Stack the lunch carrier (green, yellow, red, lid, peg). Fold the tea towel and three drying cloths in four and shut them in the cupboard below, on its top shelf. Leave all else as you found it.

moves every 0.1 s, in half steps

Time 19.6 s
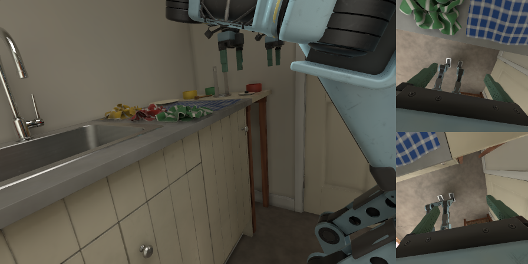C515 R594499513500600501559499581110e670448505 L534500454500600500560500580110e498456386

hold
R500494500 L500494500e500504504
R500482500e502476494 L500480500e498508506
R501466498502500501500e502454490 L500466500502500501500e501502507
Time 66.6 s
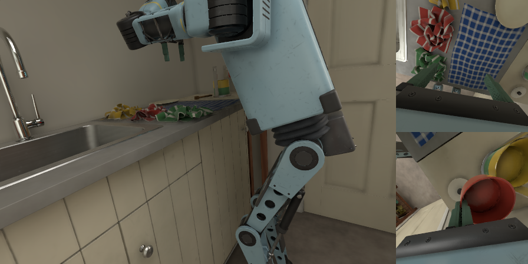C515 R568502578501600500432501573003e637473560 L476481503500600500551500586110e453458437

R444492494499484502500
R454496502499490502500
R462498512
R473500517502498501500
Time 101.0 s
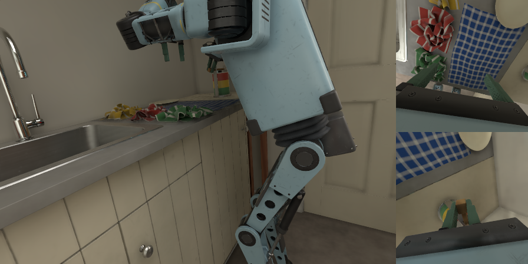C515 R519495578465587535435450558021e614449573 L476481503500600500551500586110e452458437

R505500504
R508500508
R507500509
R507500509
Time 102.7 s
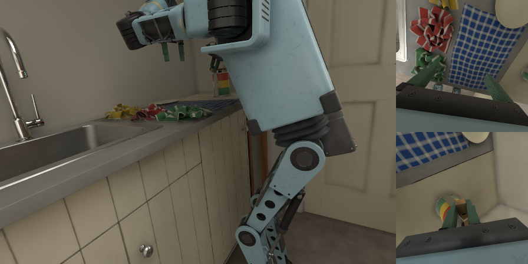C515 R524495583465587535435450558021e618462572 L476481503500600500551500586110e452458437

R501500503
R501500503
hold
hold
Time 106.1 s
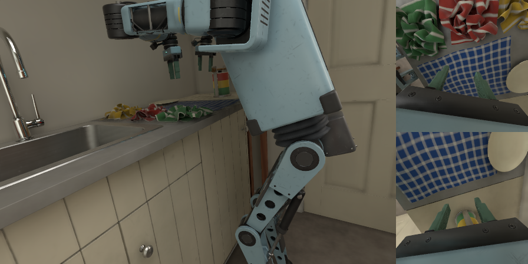C515 R510495557487599510419483556058e591424569 L473502497500600500452500588060e446454425

R491538485492496492500 L501538494500470500500
R493554491492496492503 L500548496500470500500e496516494
R496568494495496491500 L501556498500470500500
R495574496496496494500 L501558498500472500500
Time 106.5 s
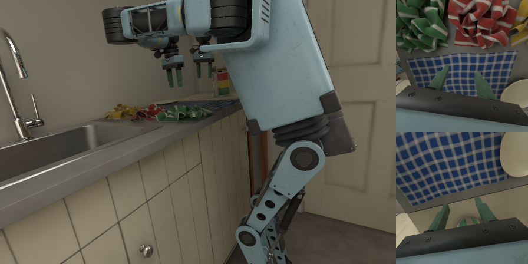C515 R509506554493600505417491555061e583425570 L474512496500600500433500574060e445458424

R495578496494496493500 L500560496500472500500
R498574495494496493500 L500556496500472500500
R497556497498498495500 L501544498500480500500e499554497
R499538497499498497500 L502530501502486501500e503584497
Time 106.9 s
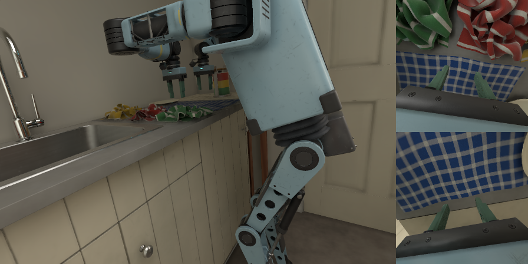C515 R508521553498600502415497553061e574430572 L474524495500600500420500560060e444467424

R499528497499498497500 L506522502502492501500e518622503
R498526499497498497500 L503522499500492500500e539652506
R498524499 L496522494498488499500e536616502
R500518500 L495516496499490502500e516544498
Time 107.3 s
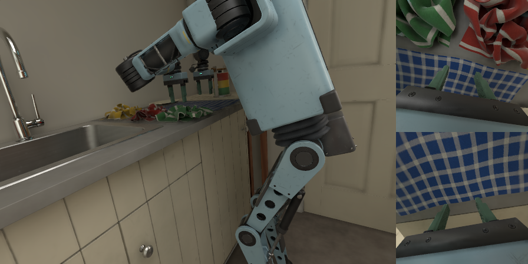C515 R507527553500600500414500552061e570432573 L474528495501600500416501555060e450494424

R500510500 L500508500499496502500e501504498
hold
R500502500 L500502500500500500500
hold
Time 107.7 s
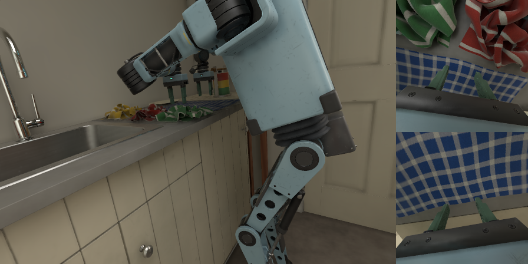C515 R507528553500600500414500551061e570433573 L474530495500600500414500552060e450494424

hold
R501502498 L500502500
R501506498 L500504500
R500514500 L500514500
R500522500 L500524500
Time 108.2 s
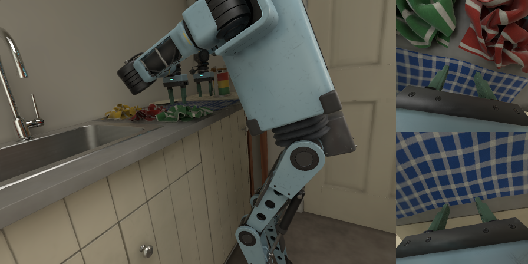C515 R507530553500600500414500552061e569433573 L474531495500600500414500552060e450495424

R500528500 L500528500
R499528502 L500528500
R502522501 L500522500
R502512501 L500512500
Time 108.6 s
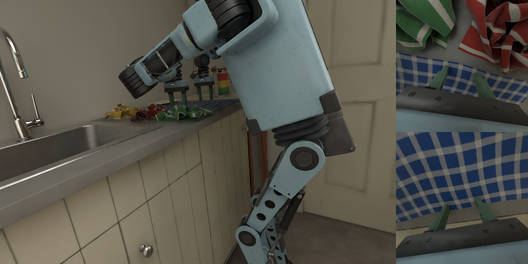C515 R507536553500600500414500552061e567436573 L474537495500600500415500552060e451498423

R500506500 L500506500
hold
R500500500500500500497
hold
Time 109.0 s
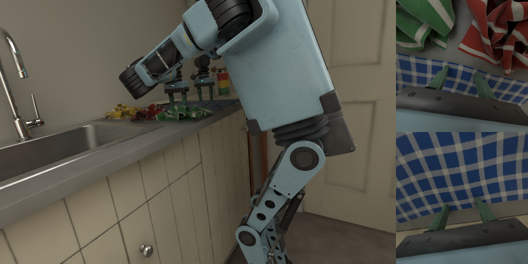C515 R507536553500600500414500552061e566436573 L474537495500600500415500552060e451498423

hold
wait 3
R500502500 L500502500
R500506500500500500503 L500506500
R500508500 L500508500
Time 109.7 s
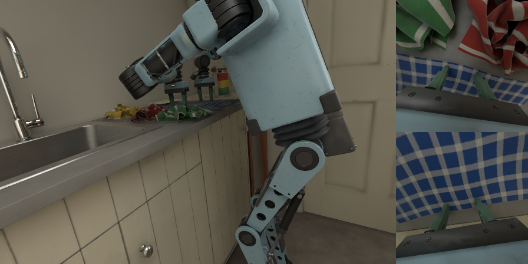C515 R507536553500600500414499552060e566436573 L474538495500600500415500552060e451498423

L500508500
hold
hold
R501506498
R501506498498500499490 L500506500500500500490
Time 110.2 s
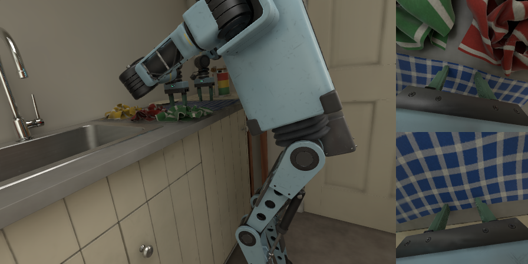C515 R507536553500600500414500551060e566436573 L474538495500600500414500552060e452498423

R500504500498500499490 L500506500500500500490
R500504500500500500490
R502506501500500500503 L498504499500500500504
R502506501500500500496 L498506499500500500497
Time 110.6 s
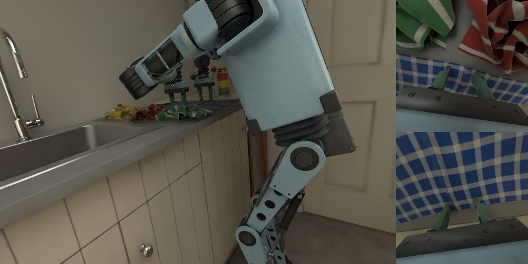C515 R507536553500600500414500551052e566436573 L474538495500600500415500552053e451498423

hold
hold
R500504500
R500506500499500497493 L500506500500500500492
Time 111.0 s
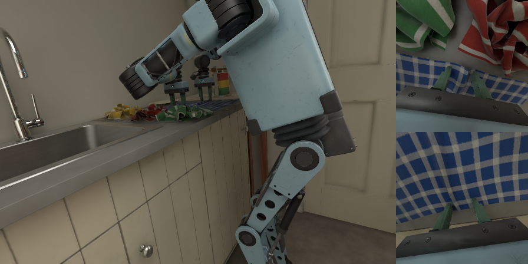C515 R507536553500600500414500552041e566436573 L474538495500600500415500552041e451498422

hold
R502506501500500500500
hold
R502506501500500500494 L500506500500500500494
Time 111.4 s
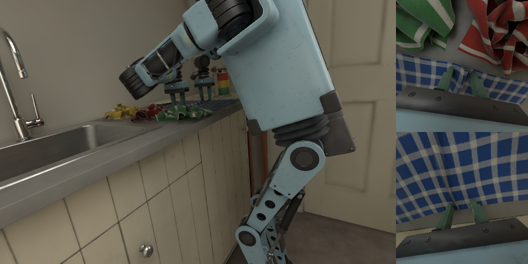C515 R507536553500600500414500552035e566436573 L474538495500600500415500552034e451498422

hold
hold
hold
R500506500498500499494 L500506500500500500494
hold
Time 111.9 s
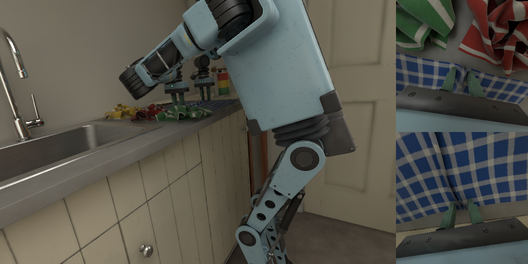C515 R507536553500600500414500552028e566436573 L474538495500600500415500552028e451498422

hold
L497508501
R502506501500500500494 L497508501500498500494
hold
L500506500
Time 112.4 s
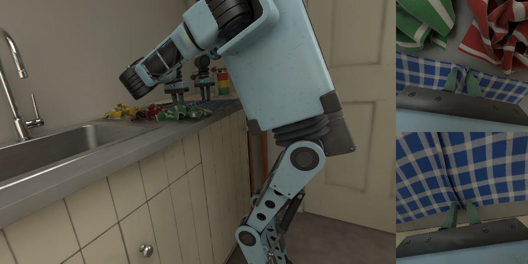C515 R507536553500600500414500552023e566436573 L474538495500600500414500551022e451498422

hold
R501506503501500498493 L500506500500500500494
hold
hold
hold
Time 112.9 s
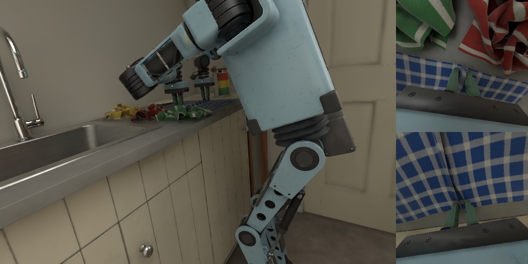C515 R507536553500600500414500552016e566436573 L474538495500600500414500551017e451498422

R500506500498500499494 L500508500500500500493
hold
R502506501500500500500
L498506499498500499503
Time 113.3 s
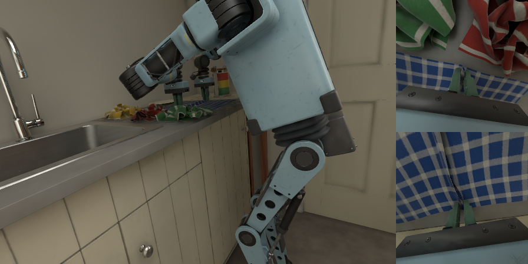C515 R507536553500600500414500552011e566436573 L474538495500600501414500551009e451498422

R502508501500500500497 L498506499498500499497
L500506500500500500494
R502506501
L500506500500500500505
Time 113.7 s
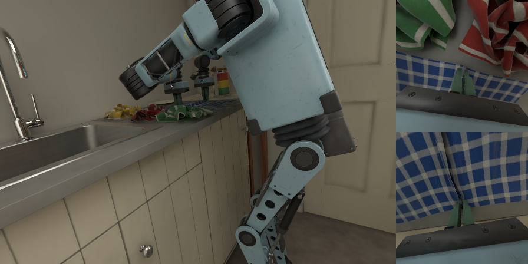C515 R507536553500600500414500552006e566436573 L474538495500600500414500551003e452498422

R499506502500500500495 L500508500500500500495
hold
L498506499
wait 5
R502504501
R502502501 L498502499
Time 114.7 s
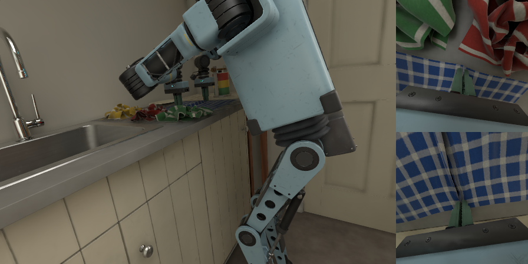C515 R507536553500600500414499552004e566436573 L474538495500600501414500551003e451498422

R500494500 L498494499
R500484500 L498484499
R500476500 L500474500500502500500
R504472500 L503470497
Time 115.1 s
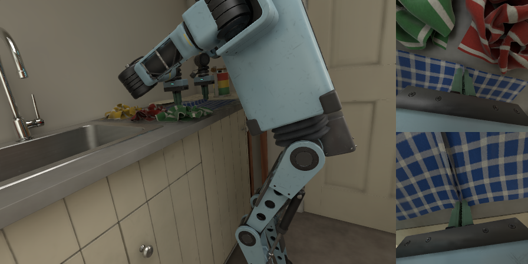C515 R507533553500600500414500552003e568435573 L474535495500600501414500552003e451497423

R508464497 L509464495498506499500
R512458492 L514458493498508499500e489466506
R515454491 L515452491500510500500e483452504
R515454489 L515452489500512500500e488460503
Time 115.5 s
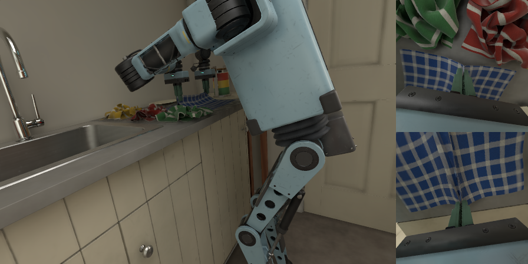C515 R510524552499600500414499552003e573431572 L476525493500600500417500556003e449490424

R515452489 L518452488498512499500e495472507
R517452490499500497500 L517452490498512499500e497474507
R517452490 L517452490500510500500e495468507
R515452489 L517452490500510500500e493466506
